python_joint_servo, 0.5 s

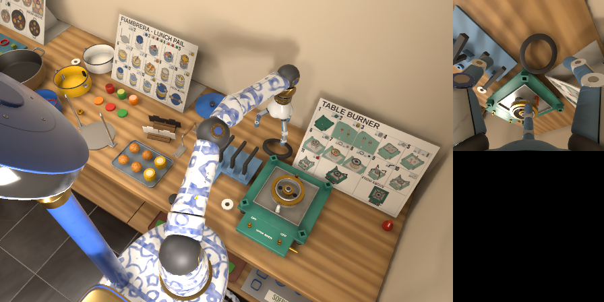R joints -24 67 -67 48 57 93 53, 664 23 1024, -6 1 -100, 31 -95 -3, 124, tips 0 -71 147, 61 35 147, -60 35 147. Torso joints 584. Base. Camera -162 -278 2079, 49 31 -81, 54 -84 1
arm.servo_j([-0.413, 1.178, -1.161, 0.832, 1.001, 1.619, 0.925])
arm.gripper.move(0.124)
arm.move_thumb(0.000, -0.071, 0.147)
arm.move_index(0.061, 0.035, 0.147)
arm.move_middle(-0.060, 0.035, 0.147)
torso.move(0.584)
base.move(0.000, 0.000, 0.000)

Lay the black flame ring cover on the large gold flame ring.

arm.servo_j([-0.382, 1.160, -1.050, 0.801, 0.906, 1.613, 0.320])
arm.gripper.move(0.109)
arm.move_thumb(0.000, -0.065, 0.147)
arm.move_index(0.053, 0.030, 0.147)
arm.move_middle(-0.053, 0.030, 0.147)
